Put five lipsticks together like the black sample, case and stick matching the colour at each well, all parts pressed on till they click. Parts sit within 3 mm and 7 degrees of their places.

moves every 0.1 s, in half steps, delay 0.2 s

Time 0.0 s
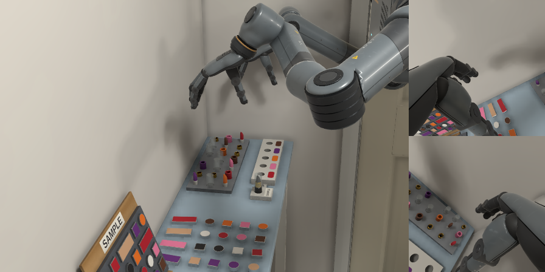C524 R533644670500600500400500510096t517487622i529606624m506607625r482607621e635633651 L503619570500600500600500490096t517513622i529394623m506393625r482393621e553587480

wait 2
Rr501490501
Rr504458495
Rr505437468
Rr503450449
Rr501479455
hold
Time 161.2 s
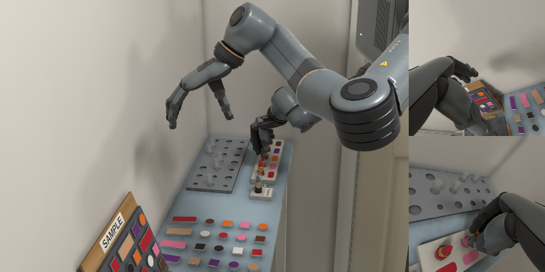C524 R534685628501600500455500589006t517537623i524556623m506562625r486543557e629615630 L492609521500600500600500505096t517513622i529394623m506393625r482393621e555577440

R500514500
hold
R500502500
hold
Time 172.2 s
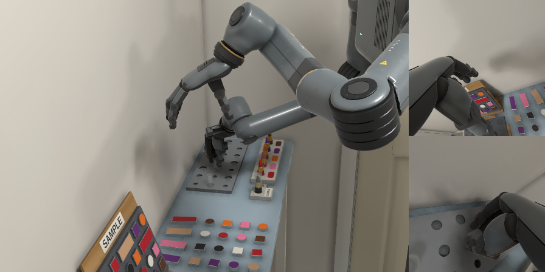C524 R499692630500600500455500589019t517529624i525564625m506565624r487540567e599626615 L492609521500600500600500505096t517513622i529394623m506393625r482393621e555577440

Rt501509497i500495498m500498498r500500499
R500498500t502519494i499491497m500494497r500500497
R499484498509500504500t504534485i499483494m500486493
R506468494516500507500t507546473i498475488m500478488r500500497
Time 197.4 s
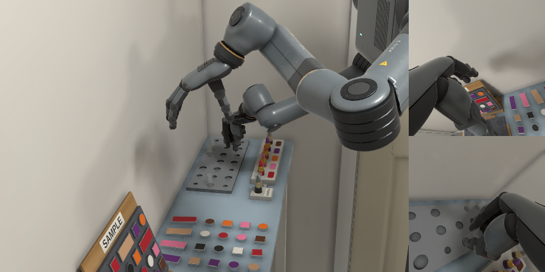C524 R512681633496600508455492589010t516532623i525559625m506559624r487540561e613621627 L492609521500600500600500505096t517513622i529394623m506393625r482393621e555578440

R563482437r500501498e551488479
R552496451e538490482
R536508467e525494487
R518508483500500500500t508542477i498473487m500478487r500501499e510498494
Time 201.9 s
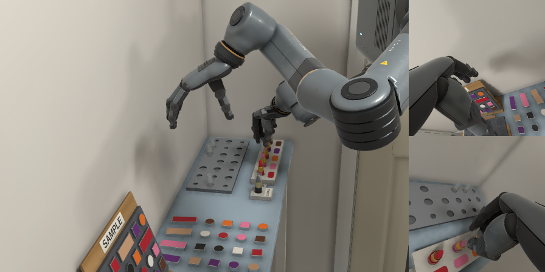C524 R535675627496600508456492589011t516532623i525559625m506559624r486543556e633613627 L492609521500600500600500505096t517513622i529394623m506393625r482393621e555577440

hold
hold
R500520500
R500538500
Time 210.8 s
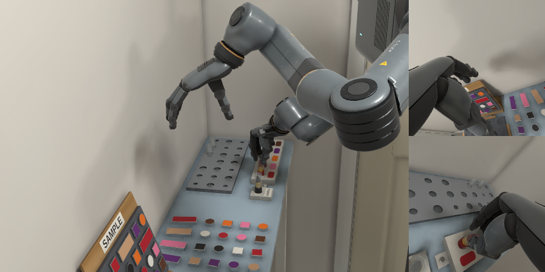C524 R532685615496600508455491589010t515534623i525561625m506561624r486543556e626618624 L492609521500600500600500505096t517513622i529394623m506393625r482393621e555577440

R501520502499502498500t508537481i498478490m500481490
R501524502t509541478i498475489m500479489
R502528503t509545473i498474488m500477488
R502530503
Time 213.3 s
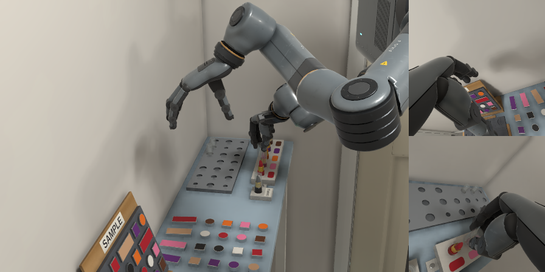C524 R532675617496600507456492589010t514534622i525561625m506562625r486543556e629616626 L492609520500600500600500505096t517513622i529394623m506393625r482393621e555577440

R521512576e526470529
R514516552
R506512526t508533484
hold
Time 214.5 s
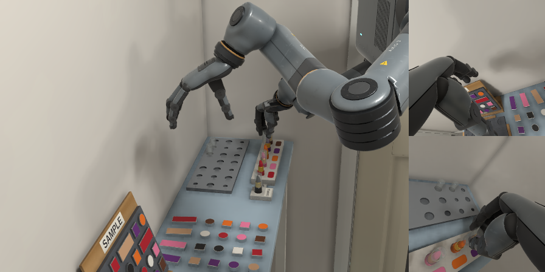C524 R538676642496600508456492589010t514534622i525561625m506562625r486543556e636607636 L492609521500600500600500505096t517513622i529394623m506393625r482393621e555577440

R502518499
R501536497
R501538497
R500530500
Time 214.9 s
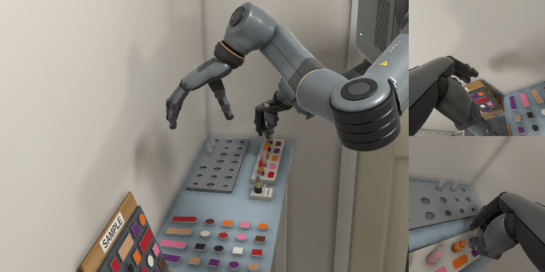C524 R538677641496600508456492589010t514534622i525561625m506562625r486543556e636608635 L492609521500600500600500505096t517513622i529394623m506393625r482393621e555577440

R500526500
R500524500
R500522500
R501518502e494500506
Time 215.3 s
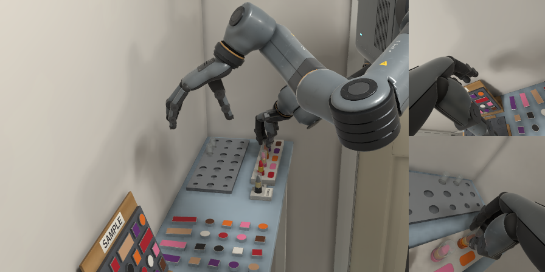C524 R538684641496600508456491589010t514534622i525561625m506562625r486543556e634610634 L492609521500600500600500505096t517513622i529394623m506393625r482393621e555577440

R504520502t509536482m500482490
R504524502t509539478i498478490m500479489
R504526502t509543475i498475489m500478488
R504528502t510544473i498474488m500477488
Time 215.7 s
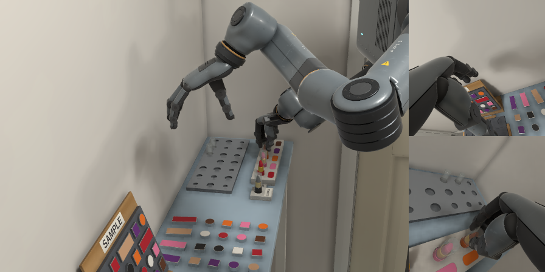C524 R538686641495600508456490589010t514534622i525561625m506561624r486543556e633610634 L492609520499600500600501505096t517513622i529394623m506393625r482393621e555577440

R504528502
hold
hold
R502510503
R499494503
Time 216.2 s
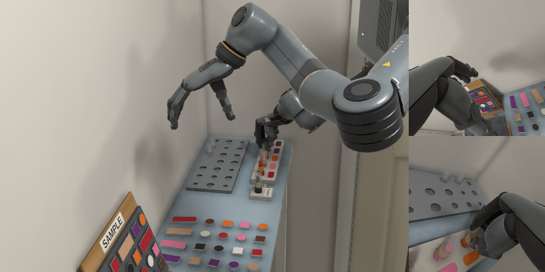C524 R538687641495599509456490589009t513535622i525561625m506562624r486543556e633610634 L493609520499600500600501505096t517513622i529394623m506393625r482393621e555577440

R498486504
R499482503
Rt511539479i498477490m500478489
Rt510533484i498481492m500482491
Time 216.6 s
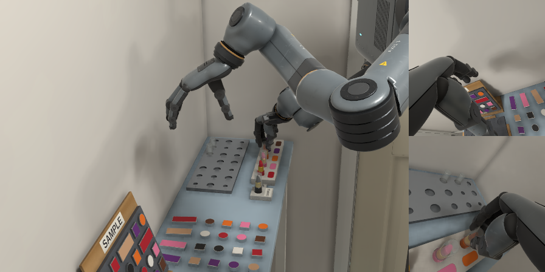C524 R537685642496600508456492589009t512535622i525561625m506562625r486543556e634610634 L492609521500600500600500505096t517513622i529394623m506393625r482393621e555578440

Rt509532485
hold
R498500501
hold
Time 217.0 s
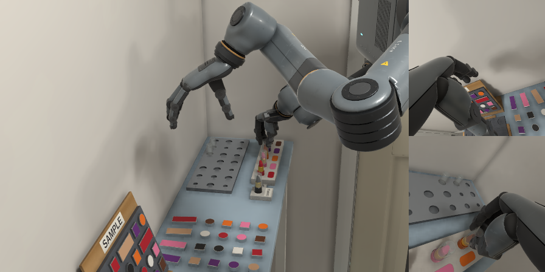C524 R538684641496600508456491589010t513535622i525561625m506562625r486543556e634609634 L492609520499600500600501505096t517513622i529394623m506393625r482393621e555577440

R502492499
R502476499
R500464500
R500462500
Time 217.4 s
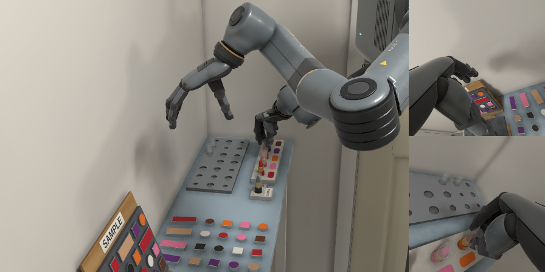C524 R538683642496600508456492589010t513535622i525561625m506562625r486543556e634609634 L492609521500600500600500505096t517513622i529394623m506393625r482393621e555577440

R503466512e511484514
R509476539
R515490556
R517506560
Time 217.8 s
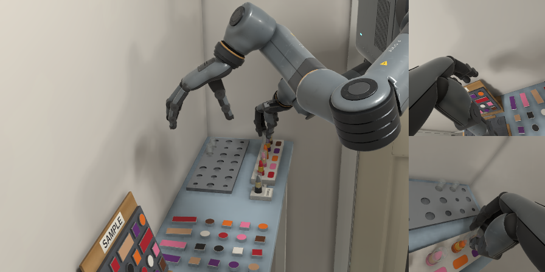C524 R538675642496600508456491589010t513535622i525561625m506562625r486543556e636607636 L492609520500600500600500505096t517513622i529394623m506393625r482393621e555577440

R513512546
R506508522
hold
hold
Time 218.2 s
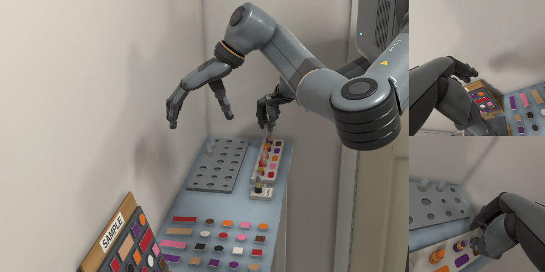C524 R541676654496600507456492589010t513535622i525561625m506562625r486543556e639603639 L492609521500600500600500505096t517513622i529394623m506393625r482393621e555577440

hold
R501520497
R501538497e490510499
R499538498
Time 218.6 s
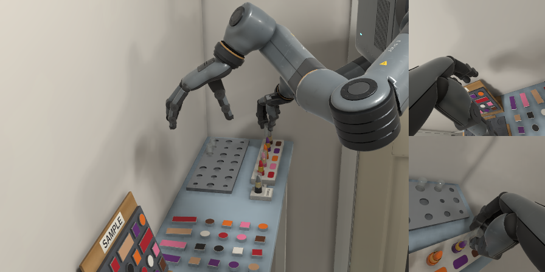C524 R541676654496600508456492589010t513535622i525561625m506562625r486543556e639602639 L492609520500600500600500505096t517513622i529394623m506393625r482393621e555577440

R500530500
R500526500
R500524500
R503522501
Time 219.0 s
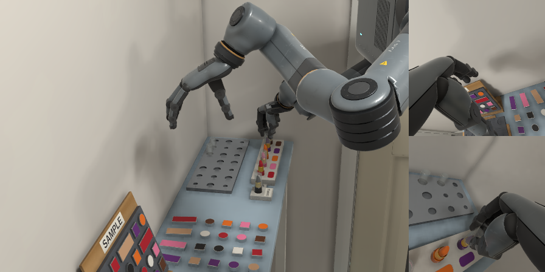C524 R541683654496600508456491589010t513535622i525561625m506562624r486543556e637605638 L492609521500600500600500505096t517513622i529394623m506393625r482393621e555577440

R503520501
R503522501t509537480i498479491m500481490
R504526502t510541477i498477490m500479489
R505530504t511544473i498474488m500476487
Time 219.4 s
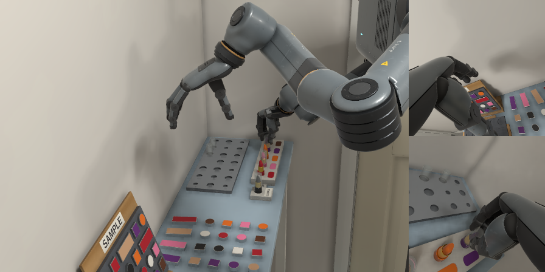C524 R540686654496600508456491589010t513535622i525561625m506562624r486543556e636606638 L492609520499600500600501505096t517513622i529394623m506393625r482393621e555577440

R504530502
hold
hold
hold
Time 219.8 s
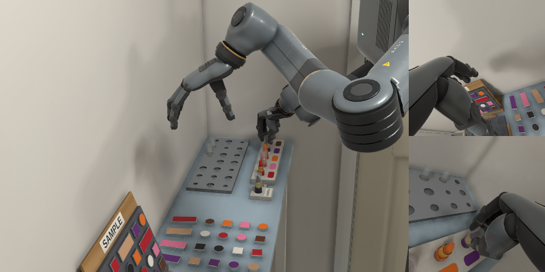C524 R540687654495599509456490589009t511536622i525560625m506562624r486543556e636606637 L493609520499600500600501505096t517513622i529394623m506393625r482393621e555577440

R504510502
R501492502e505490509
R499486503
R499484503t513541476i498476489m500477487
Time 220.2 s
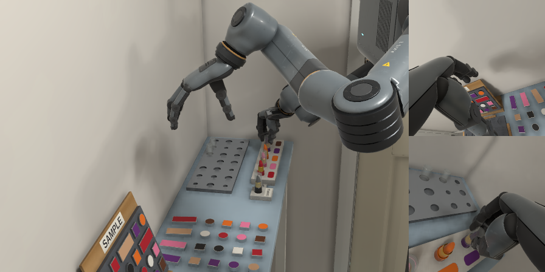C524 R541687654495600509456490589009t510536622i525560625m506562624r486543556e636606637 L492609520499600500600501505096t517513622i529394623m506393625r482393621e555578440

R502488499t512535482i498480491m500480490
Rt511532485i499482493m500482491
hold
hold
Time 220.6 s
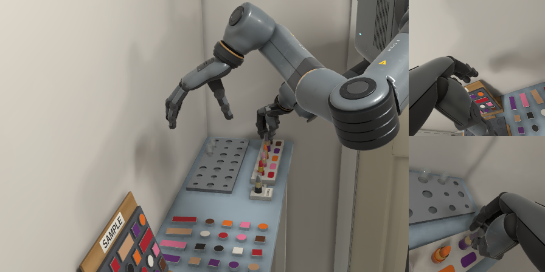C524 R540684655496600508456492589009t510536622i525560624m506563625r486543556e637605638 L492609521500600500600500505096t517513622i529394623m506393625r482393621e555577440

hold
hold
R500506500492498498500t505519493i499490496m500490496
R500512500484498493500t500502500i500499500m500499500
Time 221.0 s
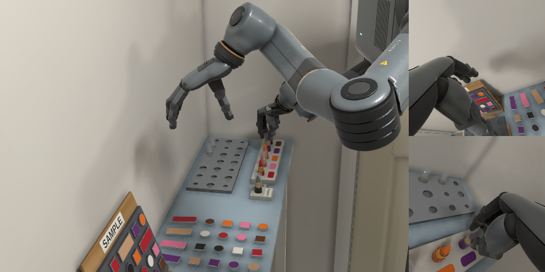C524 R540684654496600508456492589010t511535622i525560625m506562625r486543556e637605638 L492609521500600500600500505096t517513622i529394623m506393625r482393621e555577440

R499510503487500494500t500499500i500501500m500501500
Rt500499500i500502500m500501500
R500502500t501499499i500502500m500502500
Rt500499499i500503500m500502500
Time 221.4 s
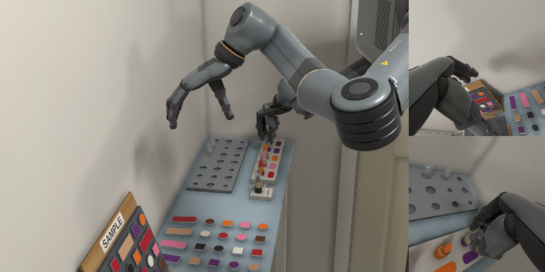C524 R541686654500600500455500589014t511533623i525561625m506564625r486543556e636604640 L492609520500600500600500505096t517513622i529394623m506393625r482393621e555577440

Rt502493500i501507500m500507500r500499503
R500498500t504493501r500499505
R500486500t504495502i500503500m500503500r500499505
R501472502t503498501m500498500r500499505
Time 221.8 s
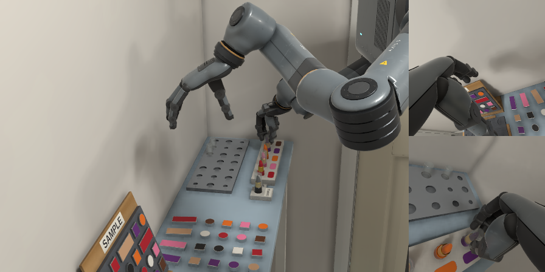C524 R541686654500600500455500589020t511530622i525566625m506567625r486542556e636604640 L492609521500600500600500505096t517513622i529394623m506393625r482393621e555577440

R500466500r500499505
R496468500t502500500r500499505
R476476503t501500500
R449486504e460518514
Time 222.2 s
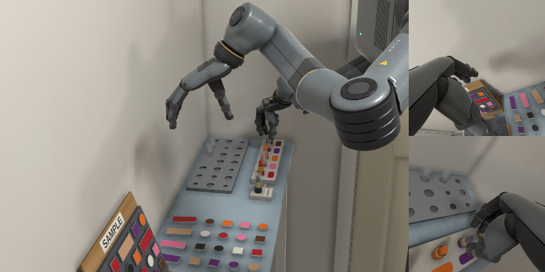C524 R541681654500600500455500589028t516525624i525569625m506569625r487541563e637603641 L492609521500600500600500505096t517513622i529394623m506393625r482393621e555577440

R420498506e430532516
R400508508e411540511
R391514508e403540504
R393518507e400534499
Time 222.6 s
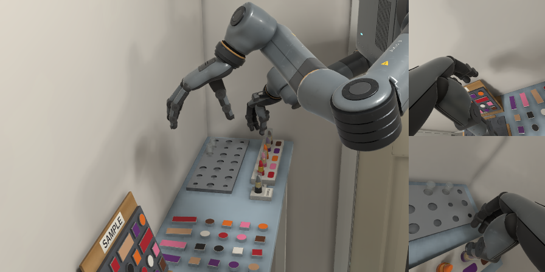C524 R533678655500600500455500589027t517525624i525569625m506569625r487540567e629606643 L492609520499600500600501505096t517513622i529394623m506393625r482393621e555577440

R395520506e399528494
R399518506e402520491
R419514504
R442510504
